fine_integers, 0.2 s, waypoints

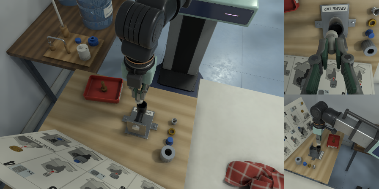R 639 -114 162, 0 0 -100, 0 100 0, 11. Camera 922 -32 617, -52 -13 -84, -28 96 2
63937,-11386,16197,-26,-31409,71,1126

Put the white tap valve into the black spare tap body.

63786,-10414,15297,-20,-31416,20,952
